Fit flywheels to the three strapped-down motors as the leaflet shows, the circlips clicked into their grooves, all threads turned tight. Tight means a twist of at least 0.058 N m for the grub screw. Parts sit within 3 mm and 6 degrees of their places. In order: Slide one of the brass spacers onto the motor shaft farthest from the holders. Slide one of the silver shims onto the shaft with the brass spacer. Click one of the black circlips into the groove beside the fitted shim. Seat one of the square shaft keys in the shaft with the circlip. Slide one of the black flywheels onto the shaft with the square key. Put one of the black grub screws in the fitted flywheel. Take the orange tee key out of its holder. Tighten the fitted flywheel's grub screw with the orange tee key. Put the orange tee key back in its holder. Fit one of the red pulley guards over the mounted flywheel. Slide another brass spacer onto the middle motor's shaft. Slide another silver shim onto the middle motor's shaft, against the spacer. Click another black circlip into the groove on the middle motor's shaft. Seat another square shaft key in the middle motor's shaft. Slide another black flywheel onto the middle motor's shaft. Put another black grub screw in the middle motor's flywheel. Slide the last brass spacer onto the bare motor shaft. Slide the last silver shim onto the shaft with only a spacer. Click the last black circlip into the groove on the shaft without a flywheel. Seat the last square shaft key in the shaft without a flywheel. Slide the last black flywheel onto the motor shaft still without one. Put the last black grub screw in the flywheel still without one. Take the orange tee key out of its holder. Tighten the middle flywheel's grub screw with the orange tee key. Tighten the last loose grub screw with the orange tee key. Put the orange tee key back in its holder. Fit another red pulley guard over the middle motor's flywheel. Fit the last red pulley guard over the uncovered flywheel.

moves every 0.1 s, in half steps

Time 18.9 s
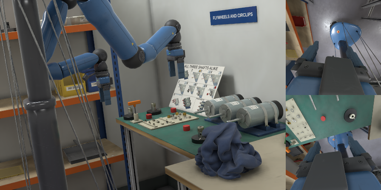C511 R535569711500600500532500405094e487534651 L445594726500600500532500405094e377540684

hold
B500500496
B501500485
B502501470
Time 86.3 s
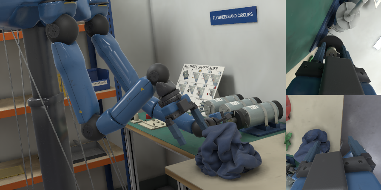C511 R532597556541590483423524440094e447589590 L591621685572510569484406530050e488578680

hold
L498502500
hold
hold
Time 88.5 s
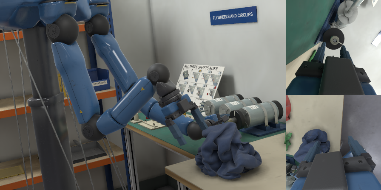C511 R532597556541590483423524440094e447589590 L585620673572510569485406530050e486578676

hold
R500498500 L500498500
R500490500e502490500 L500488500e500492500
R500474500e500474500 L500474500e500476500
R498458500e502462500 L500460500e498464502
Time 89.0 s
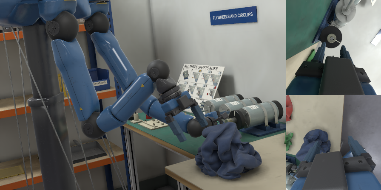C511 R532593556541590483423524440094e447586590 L585616673572510569485406530050e485576676

R498450500e506458498 L498450502e494464504
R500452500e506458498 L498450502e496462504
R500458500e502458500 L500458500e500460500
R500462500e500460500 L500462500e502460500
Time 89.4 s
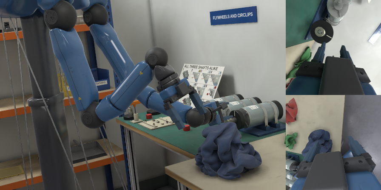C511 R532582556541590483423524440094e448577590 L585606673572510569485406530050e485567676

R500468500e496462502 L500468500e504458496
R500484500e492474502 L500484500e506466496
hold
hold
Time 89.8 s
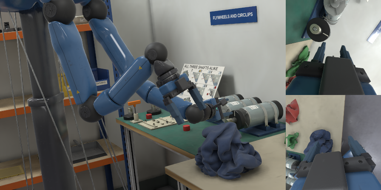C511 R532579556541590484423524440094e447571590 L585603673572510569485406530050e486560676

hold
hold
L485502523486494492500
L470506547471486483500
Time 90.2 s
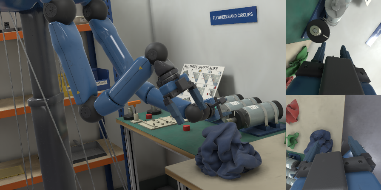C511 R532579556541590484423524440094e447571590 L583603676570513570480409537050e484562677

R498498502 L454512572455478473500
L445514586441470466469
L443516590435464462500
L447514584435460462500
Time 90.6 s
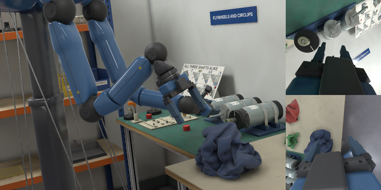C511 R532579556541590483423524440094e447571590 L571607695558530576447442563047e472569689

L449514576437456462500
L450516572439452464500
L452516570443450464500
L454514568445448464500
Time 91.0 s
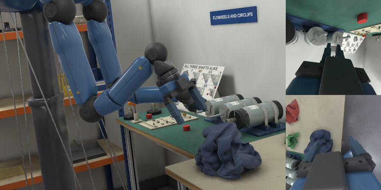C511 R532579556541590484423524440094e447571590 L560610711541552575415491552019e463572697

L454514566445446466500
L454514564447442466500
L456514562451438468500
L456512560455436469500
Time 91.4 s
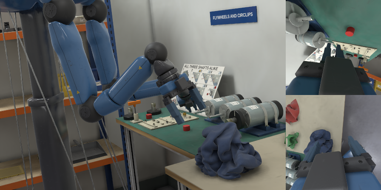C511 R532579556541590484423524440094e447571590 L550613725525572565404528505019e457573702

L456512558457434469500
L458512557459432471500
L458512559461430473500
L458512559463430475500
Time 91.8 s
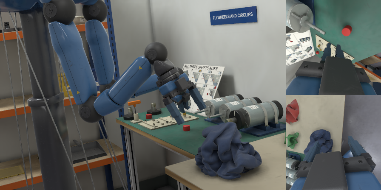C511 R532579556541590484423524440094e447571590 L540616738512586549426540447019e454573704

L458512559465428477500
L458512559465426477500
L456512562467424479500
L456514564469424481500
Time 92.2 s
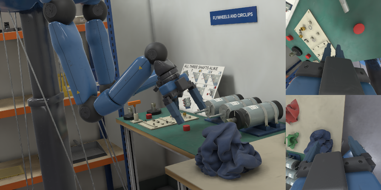C511 R532579556541590484423524440094e447571590 L531619752505596529476529407019e454573705

L456516566469424485500
L454522566470424489500
L460528559472434493500
L468532549476448499500
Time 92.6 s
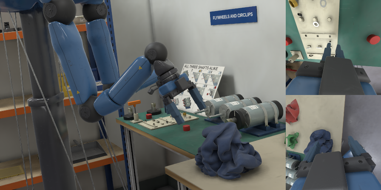C511 R532579556541590484423524440094e447571590 L522625765503600508530507405019e457573710

L477532529482466503500
L488528510488480504500
L496520502494492504500
L500514500
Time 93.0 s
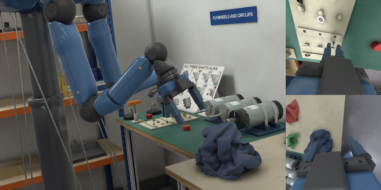C511 R532579556541590483423524440094e447571590 L519631768499600500543500410019e460572714

L500510500
L500506500
hold
hold
hold
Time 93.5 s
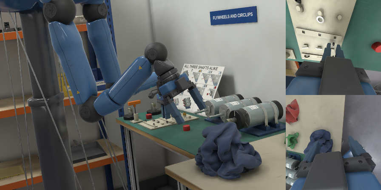C511 R532579556541590483423524440094e447571590 L519632768499600500542500409019e461572714

hold
hold
L500512498500500498500
L500524498
L500522500
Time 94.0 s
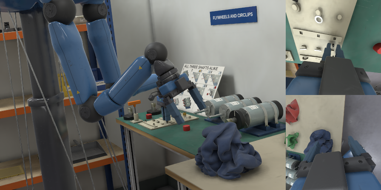C511 R532579556541590483423524440094e447571590 L519635768500600500542500409019e460572714

L502514500
L500508500
L500502500
hold
L500500500500498500481
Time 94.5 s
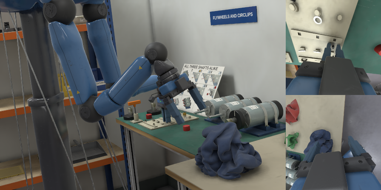C511 R532579556541590483423524440094e447571590 L519637768500600500542500409019e460572714

hold
L500498500500500500500
hold
hold
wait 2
